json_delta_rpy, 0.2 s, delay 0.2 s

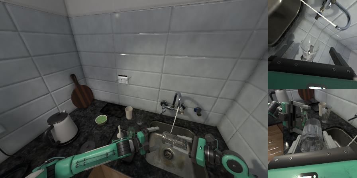R 468 -198 196, 50 78 -37, 86 -50 12, 63. L 498 -92 176, 43 -90 -6, 37 11 92, 110. Base. Camera 144 10 696, 87 10 -47, 12 -99 0

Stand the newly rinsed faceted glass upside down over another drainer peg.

{"right": {"position": {"x": 6.7, "y": 40.3, "z": 14.7}, "rotation": {"roll": 5.5, "pitch": 0.2, "yaw": 6.0}, "grip": 0.42}, "left": {"position": {"x": 14.5, "y": 37.4, "z": 21.2}, "rotation": {"roll": 11.8, "pitch": -2.9, "yaw": 0.9}}}
